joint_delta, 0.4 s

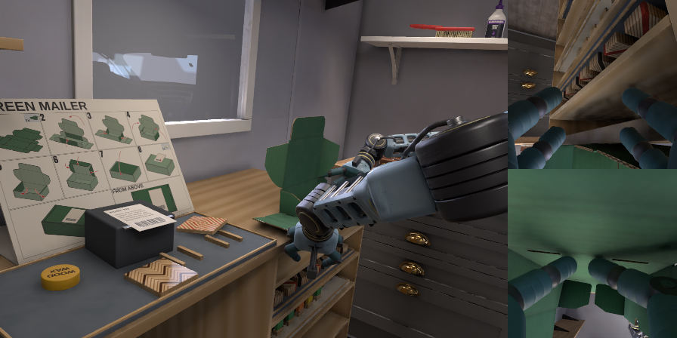R joints 59 55 -74 92 -58 50 13, 508 -109 913, 11 80 -59, -99 4 -13, 8, tips 19 -19 131, 19 5 127, -19 89 117, -19 -97 110. L joints 71 84 -101 119 -67 26 34, 421 211 870, 34 -65 -68, 90 44 3, 46, tips 18 31 131, 19 -31 131, -19 -31 131, -19 31 131. Torso joints 692. Base. Camera 74 956 1226, 56 -80 -22, -81 -59 8

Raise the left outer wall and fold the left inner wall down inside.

R491493496488498496489513t500500500i500513506m500499501r500501501 L611437584504384718484501i500499500m500500500r500500500 T499 B500500500
